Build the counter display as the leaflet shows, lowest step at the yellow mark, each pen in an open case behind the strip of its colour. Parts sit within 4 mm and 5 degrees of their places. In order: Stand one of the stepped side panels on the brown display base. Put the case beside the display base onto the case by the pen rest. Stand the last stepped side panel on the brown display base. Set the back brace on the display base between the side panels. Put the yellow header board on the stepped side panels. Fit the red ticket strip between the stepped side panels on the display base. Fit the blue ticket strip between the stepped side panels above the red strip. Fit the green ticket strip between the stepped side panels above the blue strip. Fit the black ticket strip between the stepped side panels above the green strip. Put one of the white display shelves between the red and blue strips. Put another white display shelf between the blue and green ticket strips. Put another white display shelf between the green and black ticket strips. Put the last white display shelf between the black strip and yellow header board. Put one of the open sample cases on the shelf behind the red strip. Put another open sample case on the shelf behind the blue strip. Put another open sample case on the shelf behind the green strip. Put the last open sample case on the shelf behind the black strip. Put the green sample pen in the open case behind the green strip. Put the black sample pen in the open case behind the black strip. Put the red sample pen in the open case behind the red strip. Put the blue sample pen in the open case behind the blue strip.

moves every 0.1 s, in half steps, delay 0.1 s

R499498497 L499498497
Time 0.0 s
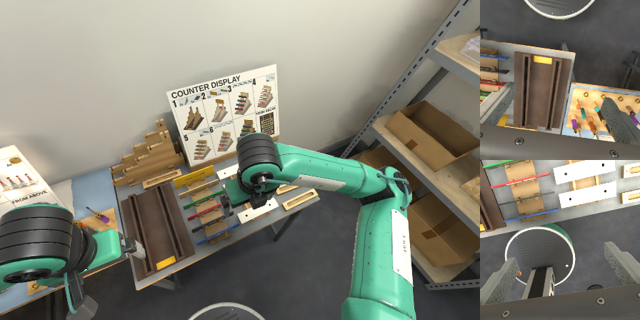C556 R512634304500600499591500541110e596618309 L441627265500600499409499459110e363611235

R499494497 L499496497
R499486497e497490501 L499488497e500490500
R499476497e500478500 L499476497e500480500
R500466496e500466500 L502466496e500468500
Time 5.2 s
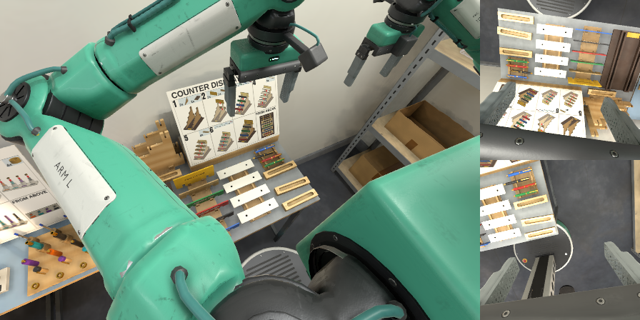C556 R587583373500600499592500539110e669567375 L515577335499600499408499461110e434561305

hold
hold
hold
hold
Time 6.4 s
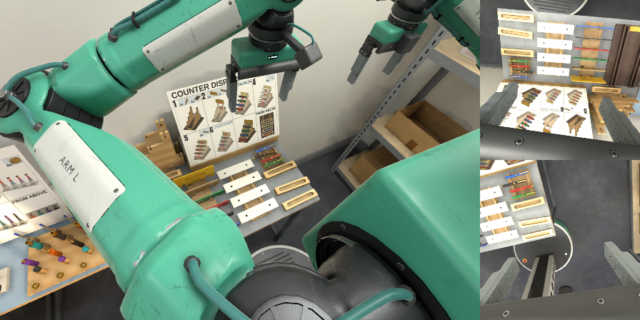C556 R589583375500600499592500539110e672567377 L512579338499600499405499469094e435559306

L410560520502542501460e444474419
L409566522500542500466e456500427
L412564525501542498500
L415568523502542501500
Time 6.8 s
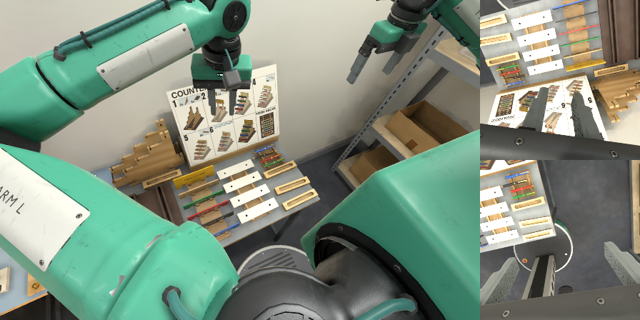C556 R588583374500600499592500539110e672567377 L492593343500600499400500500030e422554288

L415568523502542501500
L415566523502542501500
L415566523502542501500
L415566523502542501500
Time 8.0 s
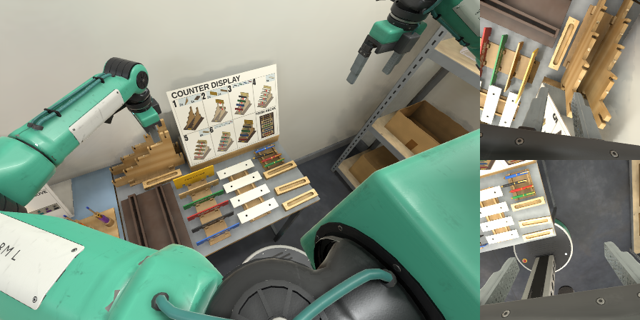C556 R588583374500600499592500539110e672567377 L437637359501600499440501580030e416571269

L443556516502530501500
L466532510502518501500
hold
hold
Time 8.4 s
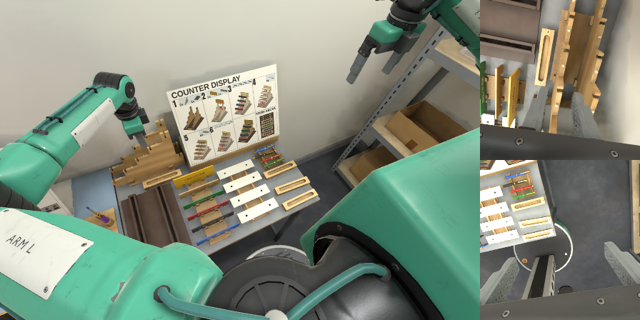C556 R588583374500600499592500539110e672567377 L427647363501600500455501589030e418574271

hold
L503498499
hold
L503498499
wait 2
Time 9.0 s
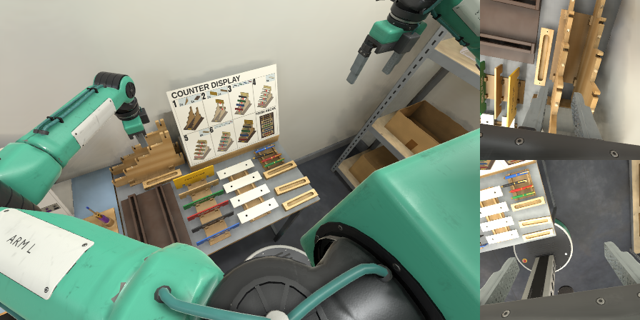C556 R588583374500600499592500539110e672567377 L427647363501600500455500589030e418574271

hold
L508514502499502502500
L513532506
L511546505497502501500
L504550502
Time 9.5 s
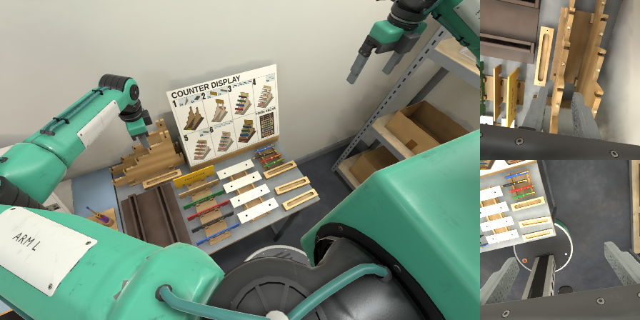C556 R588583374500600499592500539110e672567377 L428650363500600500456500590030e419576272

L501546498
L501536498
L504520497
L502508496502500501469e503500508
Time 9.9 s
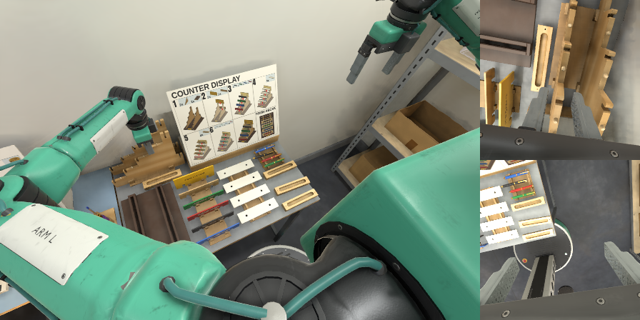C556 R588583374500600499592500539110e672567377 L429660364500600499456501590030e421580275

hold
L500498500
hold
L501494498
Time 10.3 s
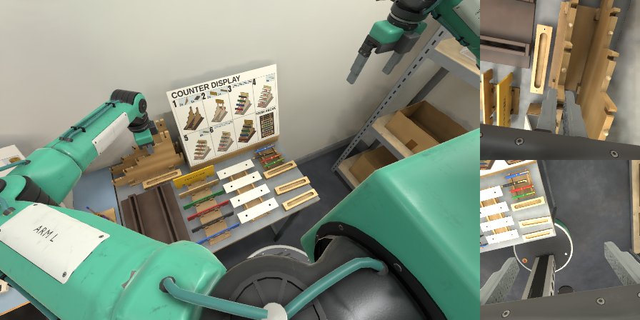C556 R588583374500600499592500539110e672567377 L429662364500600499456501590009e421580275

L501472498
L501446498
L503428495500498500500
L504428491500492500500
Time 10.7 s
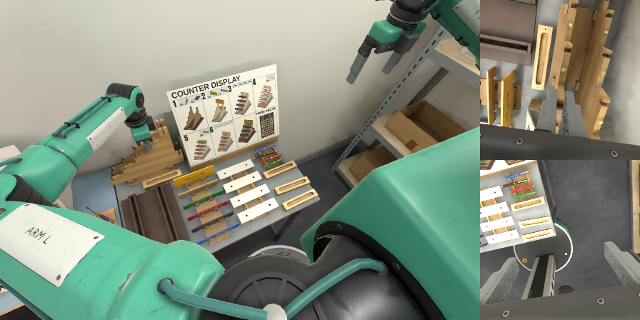C556 R588583374500600499592500539110e672567377 L429655364500600499456501590009e420578274

L509452478500476500500
L514480462500462500500
L516496450500452500500e488494465
L518498446500448500500
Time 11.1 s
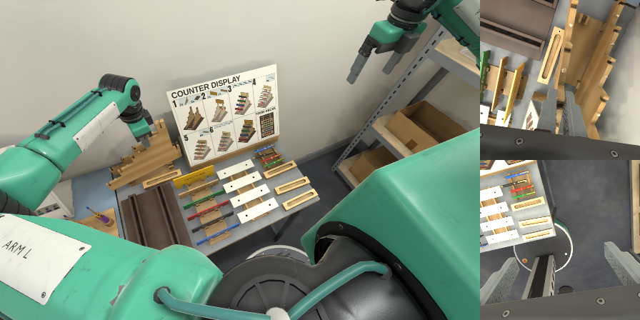C556 R588583374500600499592500539110e672567377 L431647358499600499438500579009e417575269

L518502446499446502500
L518504446499446502500
L519504447500446500500
L520504445498446499500
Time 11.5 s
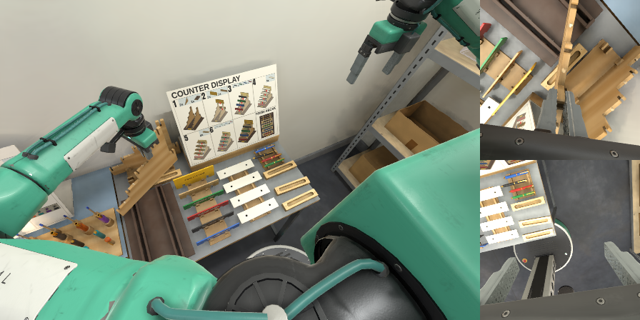C556 R588583374500600499592500539110e672567377 L434648347499600499412500548009e415574259

L519506444498444499500
L518508446500444500500
L518508446500446500500
L519508447498446499500e495492469
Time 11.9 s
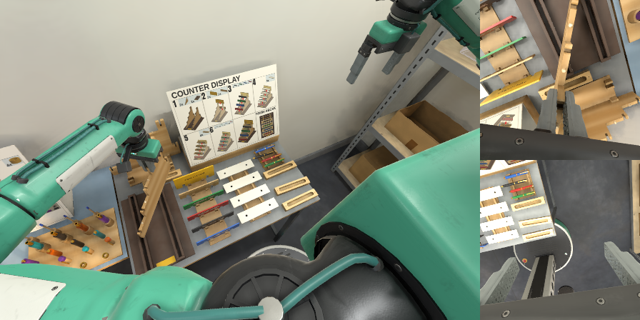C556 R588583374500600499592500539110e672567377 L438650336500600498400500509009e413574250

L519508447498446499500
L519510447499448502500
L518516451499452502500
L513518460498458499500
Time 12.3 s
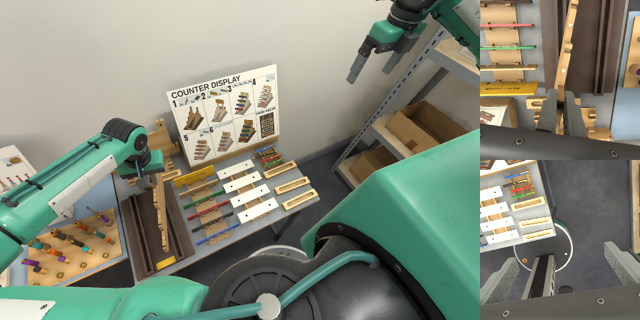C556 R588583374500600499592500539110e672567377 L442652325500600497405499470009e413573242

L510512476499476497500
L504502491500492500500
hold
hold
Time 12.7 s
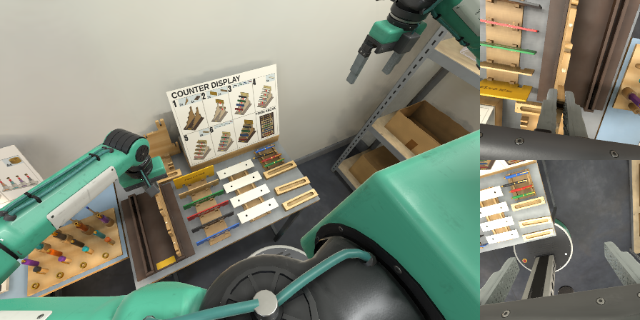C556 R588583374500600499592500539110e672567377 L443655321501600497410499456009e413573238

L499502497499500497500
L495506497
L496508498
L500506500
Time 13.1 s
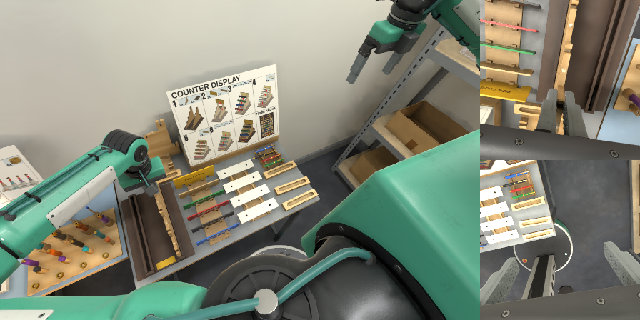C556 R588583374500600499592500539110e672567377 L442656321502600496410500456009e413574238

L499504502
L498502504
L500504500
L502506496502500501500
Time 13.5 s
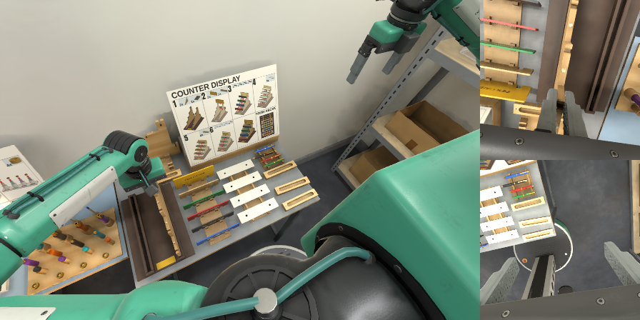C556 R588583374500600499592500539110e672567377 L442657321502600496410501456009e413574239

L503510495504500502500
L504510493504500502500
L503510495
L503508495
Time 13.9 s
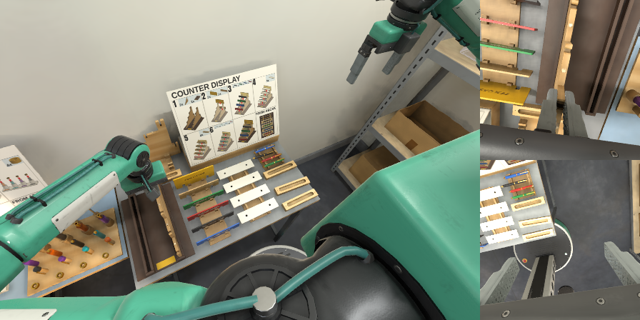C556 R588583374500600499592500539110e672567377 L443660320502600499410501456009e413575238

hold
hold
hold
L503500499500500500514
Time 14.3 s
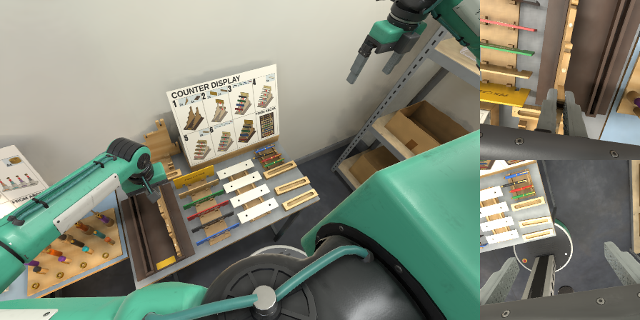C556 R588583374500600499592500539110e672567377 L443661320502600499410501456009e413575237

L503500499500500500513
hold
L501498498
L501482498
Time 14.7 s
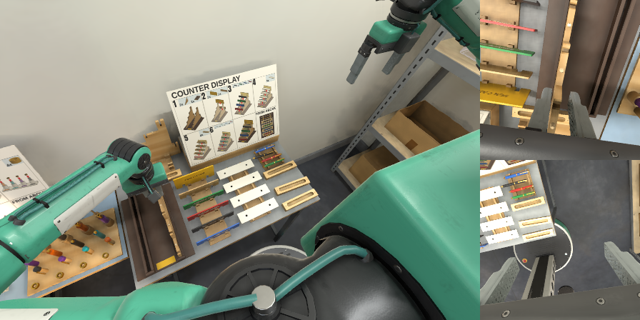C556 R588583374500600499592500539110e672567377 L443661320502600499410501456022e413575237

L501452498
L496426503500508500500
L490414511500524500500
L481424520500538500500
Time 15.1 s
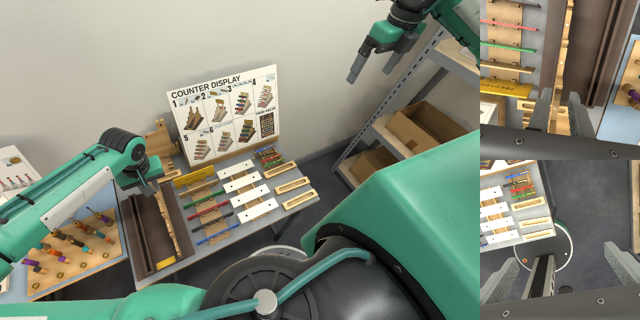C556 R588583374500600499592500539110e672567377 L442650321502600499408501460022e413572236

L475446528500548500500
L471468531502552501500
L472482529502554501500e498492526
L471490528500554500518
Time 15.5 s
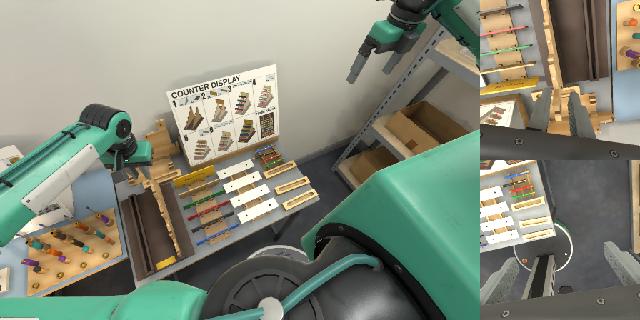C556 R588583374500600499592500539110e672567377 L436640327501600499400501495022e412569238

L472492529500554500500
L472494529502554501500
L472496529502554501500
L472498529502554501500
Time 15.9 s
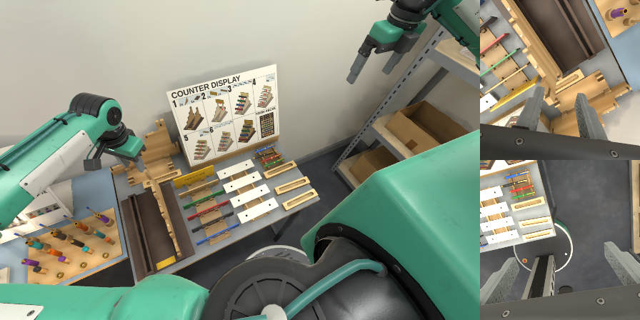C556 R588583374500600499592500539110e672567377 L430639333501600499406501534040e412569243

L472500529501556503500
L472514529499554502500
L474534530500554500500
L475560528500550500500
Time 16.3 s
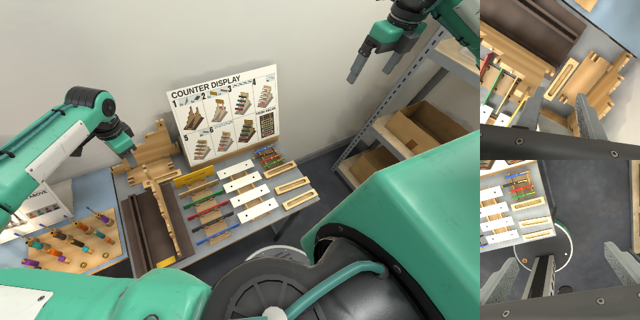C556 R588583374500600499592500539110e672567377 L424642340501600499427502569040e412570248

L478584522502542501500e511528541
L483598516502532501500
L488604510501524503500
L495606506501516503500
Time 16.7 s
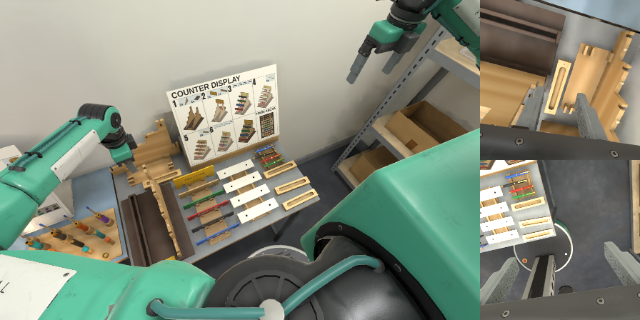C556 R588583374500600499592500539110e672567377 L419660345501600499450502587040e414576255

L498606504502510501500
L499600502
L500590500502502501500e522540529
L500564500e517528524
